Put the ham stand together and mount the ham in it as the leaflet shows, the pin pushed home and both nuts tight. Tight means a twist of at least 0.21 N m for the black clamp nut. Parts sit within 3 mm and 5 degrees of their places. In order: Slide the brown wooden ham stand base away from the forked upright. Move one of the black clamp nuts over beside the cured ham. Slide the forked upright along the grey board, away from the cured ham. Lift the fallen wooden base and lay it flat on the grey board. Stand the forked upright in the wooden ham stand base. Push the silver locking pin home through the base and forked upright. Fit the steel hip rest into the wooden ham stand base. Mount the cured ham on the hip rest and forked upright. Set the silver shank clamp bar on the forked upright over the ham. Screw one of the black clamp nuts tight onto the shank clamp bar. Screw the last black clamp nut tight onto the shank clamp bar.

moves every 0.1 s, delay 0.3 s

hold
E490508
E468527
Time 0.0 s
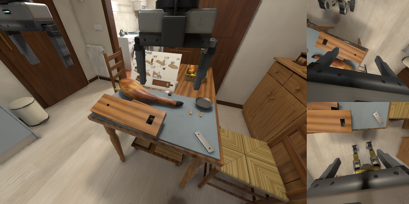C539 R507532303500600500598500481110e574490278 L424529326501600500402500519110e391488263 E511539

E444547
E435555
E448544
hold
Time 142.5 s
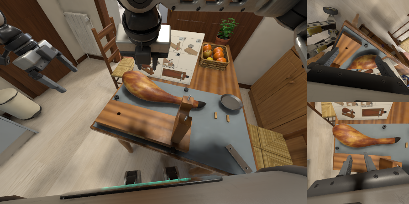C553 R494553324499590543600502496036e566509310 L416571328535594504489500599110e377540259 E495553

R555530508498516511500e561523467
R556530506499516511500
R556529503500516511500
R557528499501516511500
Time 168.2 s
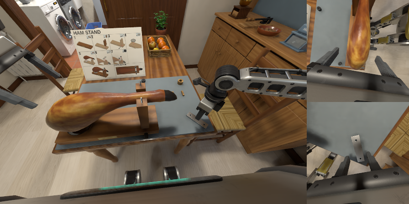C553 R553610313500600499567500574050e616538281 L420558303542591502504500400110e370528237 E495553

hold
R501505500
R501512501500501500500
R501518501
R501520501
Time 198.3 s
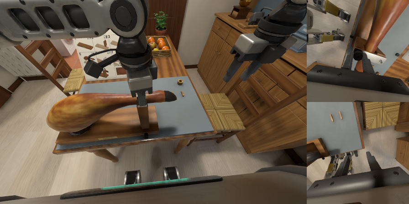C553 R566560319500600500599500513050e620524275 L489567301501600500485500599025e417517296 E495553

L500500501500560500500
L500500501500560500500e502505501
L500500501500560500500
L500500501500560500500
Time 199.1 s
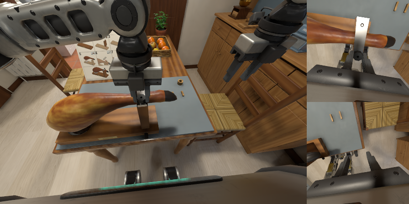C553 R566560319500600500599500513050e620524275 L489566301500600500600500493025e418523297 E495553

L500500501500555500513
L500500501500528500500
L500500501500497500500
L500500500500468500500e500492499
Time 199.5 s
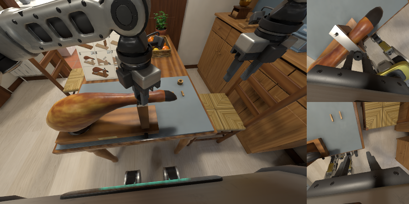C553 R566560319500600500599500513050e620524275 L489566301500600500557500418025e418525298 E495553

L500500500500449500500
L501500500500442500500
L500500500500441500500
L500500499500441500500
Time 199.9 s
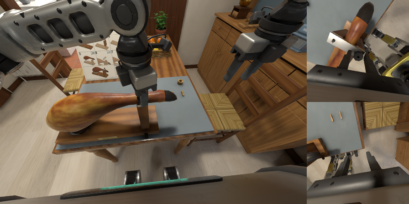C553 R566559319500600500599500513050e620524275 L489566301500600500554500416038e418525298 E495553

L500500499500440500500
L500500500500440500500e499491499
L500500500500440500500
L500500500500441500500
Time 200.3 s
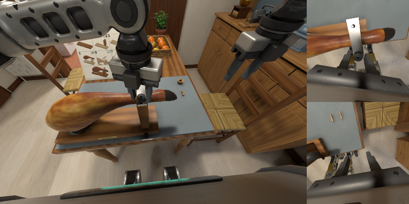C553 R566559319500600500599500513050e620524275 L489565301500600500599500487038e418522297 E495553

L500500500500441500500
L500500500500440500500e499491498
L500500500500440500500
L500499500500440500500
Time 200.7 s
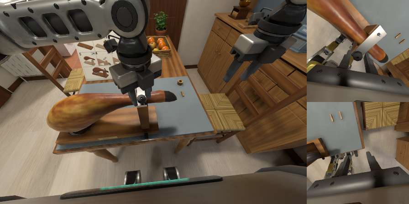C553 R566560319500600500599500513050e620524275 L489567301500600499572500570038e417520297 E495553

L500500500500440500500
L500500500500441500500e500490498
L500500500500441500500
L500500500500440500500
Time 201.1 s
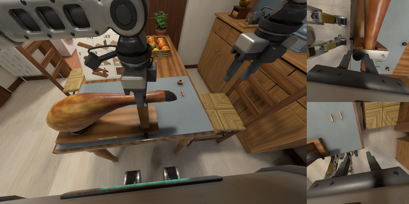C553 R566560319500600500599500513050e620524275 L489566301501600500490500600038e417517296 E495553

L500500500500440500500e499488497
L500500500500440500500
L500500500500440500500
L500500500500441500500
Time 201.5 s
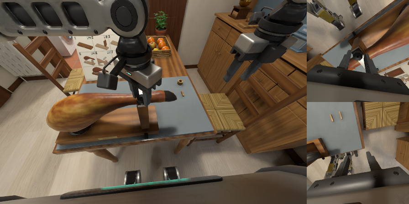C553 R566560319500600500599500513050e620524275 L489566301500600500416500555038e417513295 E495553

L500499501500441500500
L500500500500440500500e502487496
L500500500501444500500
L500500500501465500500
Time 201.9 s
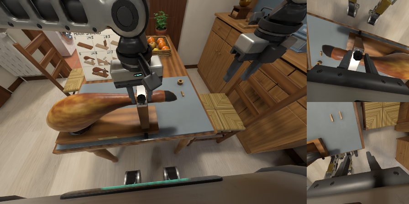C553 R566560319500600500599500513050e620524275 L489566301500600500405500469038e417508294 E495553

hold
hold
hold
L500500500500507500482
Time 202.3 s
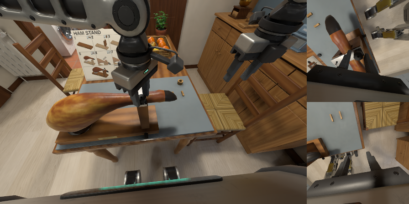C553 R566560319500600500599500513050e620524275 L489566301499600501451500413038e418504293 E495553

L500500500500516500500
L500500500500534500500
L501500500500551500500
L500500500499558500500e498510503
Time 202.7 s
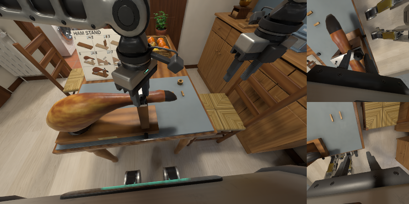C553 R566560319500600500599500513050e620524275 L489566301500600501449500414030e418504293 E495553

L500500500499559500500
L500500500500560500500
L500500500500560500500
L500500500500560500500e500508502
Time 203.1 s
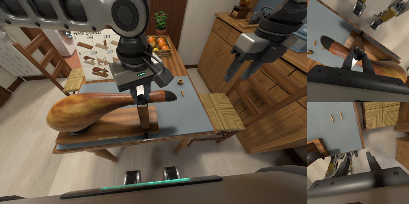C553 R566560319500600500599500513050e620524275 L489566301500600501407500464026e417508294 E495553

L500500500500560500500
L499500500500559500500
L499500500500559500500
L499500500500560500500e501506501
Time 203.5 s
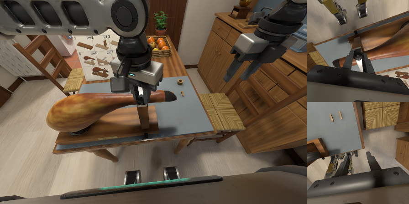C553 R566560319500600500599500513050e620524275 L489567301501600500414500550026e417513295 E495553

L499500500500560501500
L499500501500560501500
L499500501500560500500
L499500501500559500500
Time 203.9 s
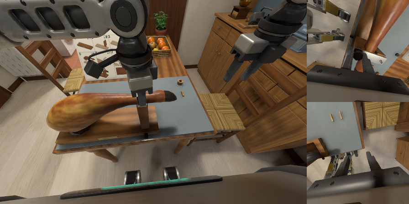C553 R566560319500600500599500513050e620524275 L489567301501600500485500599026e417517296 E495553

L499500501500559501500e501504501
L499500501500560501500
L499500502500560501500
L500500502500560500500
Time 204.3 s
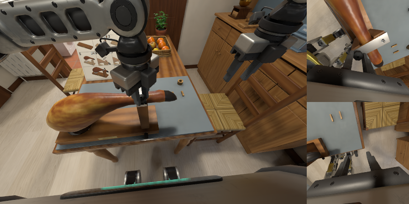C553 R566560319500600500599500513050e620524275 L489566300501600499568500574026e417521297 E495553

L500500502500560500500e502504501
L500500501500559500500
L500500501501559500500
L501500501501560500500
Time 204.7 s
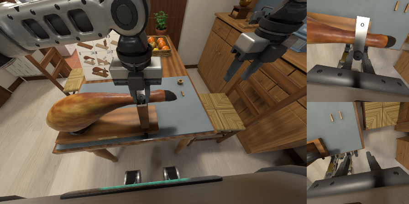C553 R566559319500600500599500513050e620524275 L489566300500600499600500493026e418523298 E495553

L501500502500555500512e502503501
L501500502500528500500
L500501500500497500500
L500501499500470500500
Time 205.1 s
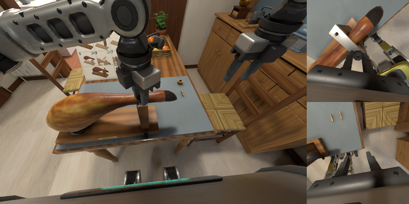C553 R566560319500600500599500513050e620524275 L489566300499600500557500418026e419526298 E495553

L500500500500453500500
L500499500500446500500e499493499
L500499500501444500500
L500500500501444500500
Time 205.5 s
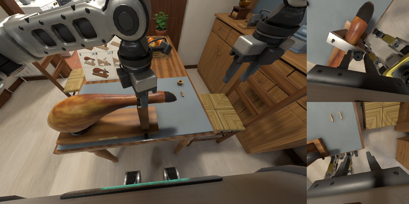C553 R566561319500600500599500513050e620524275 L489568301499600500553500415038e419527298 E495553

L500500500500445500500
L500500500500445500500e498494499
L501500500500444500500
L500500499500444500500
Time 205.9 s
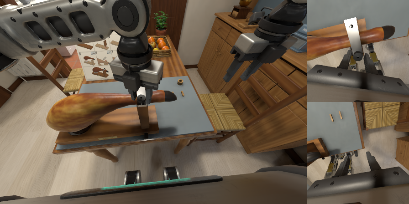C553 R566560319500600500599500513050e620524275 L489567301499600500598501481038e418523297 E495553

L500500500500445500500e497491498
L500500500500445500500
L500500500501444500500
L500500500500444500500
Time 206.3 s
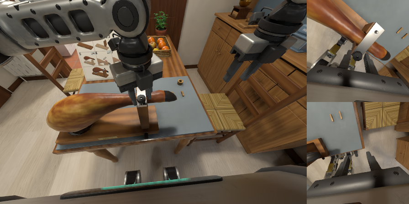C553 R566560319500600500599500513050e620524275 L489567301500600499580501560038e418521297 E495553

L500500500500445500500
L500500500500445500500e499491498
L500500500500444500500
L500499501500444500500
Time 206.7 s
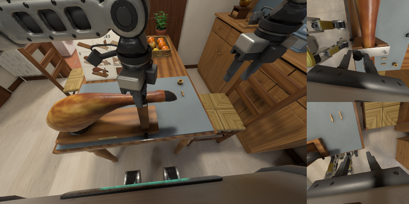C553 R566560319500600500599500513050e620524275 L489567301500600500509500600038e417518296 E495553

L500500501500445500500
L500500500500445500500e501490498
L500500499500444500500
L500500500500444500500
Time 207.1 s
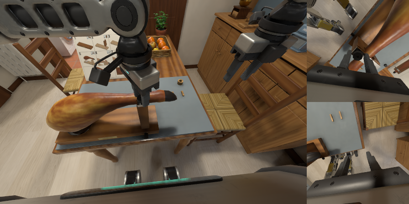C553 R566560319500600500599500513050e620524275 L489566301500600500433500574038e417514296 E495553

L500500500500448500500
L500500500500468500500
L500500500500489500500e500496499
hold
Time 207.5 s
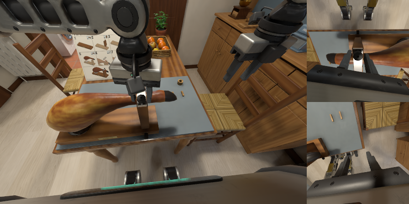C553 R566560319500600500599500513050e620524275 L489567301500600500400500500038e417511295 E495553

hold
L500500500500507500462
L500500500500516500500
L500500500500533500500
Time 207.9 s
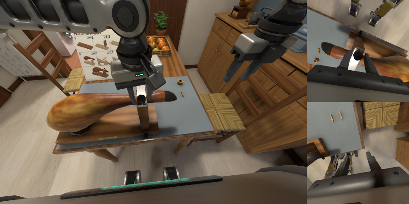C553 R566560319500600500599500513050e620524275 L489567301500600500404500471038e417509294 E495553

L500500500500548500500
L500500500500554500500e498506501
L500500500500556500500
L500500500500556500500
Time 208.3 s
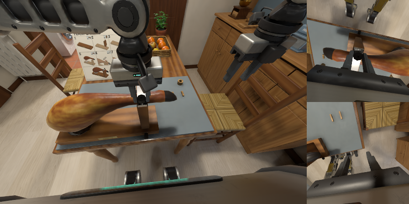C553 R566560319500600500599500513050e620524275 L489567301500600500400500497027e417511295 E495553

L500500500500556500500
L499500500500556500500
L499500500500556500500e500506501
L499500500500556500500
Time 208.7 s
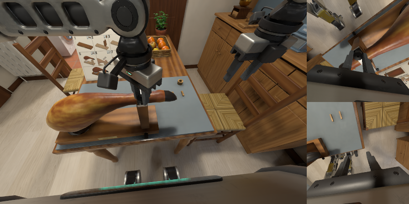C553 R566560319500600500599500513050e620524275 L489567301500600500430500572027e417514296 E495553

L499500501500556500500
L499500501500556500500
L499500501500553500500
L499500501500540500500e501501500
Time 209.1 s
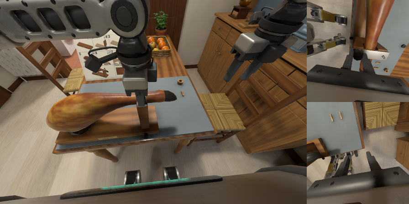C553 R566560319500600500599500513050e620524275 L489567301501600500507500600027e417518296 E495553

L499500501500526501500
L500500501500520501500
L500500502500519500500
L500500502500518500500
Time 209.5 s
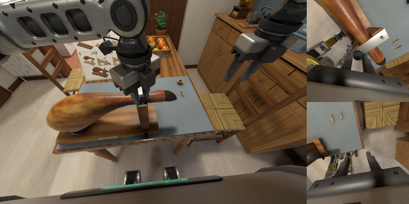C553 R566560319500600500599500513050e620524275 L489566300501600500573500569027e417520297 E495553

L500500502500520501500
L500500501500534501500
L500500502500548501500
L500500502500554501500e501502501
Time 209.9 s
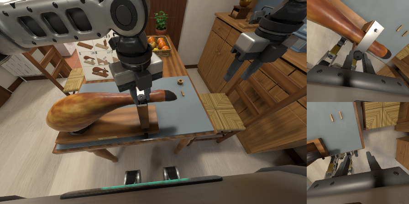C553 R566559319500600500599500513050e620524275 L489566300500600500589500545027e417521297 E495553

L500500502500555501500
L501500501500556501500
L501500502500556500500
L501500502500556500500
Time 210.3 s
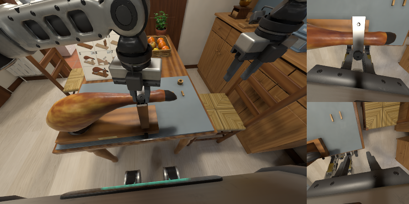C553 R566560319500600500599500513050e620524275 L489566300500600499598500482027e418523297 E495553

L501500501500553500500
L500500500500498500500
hold
hold
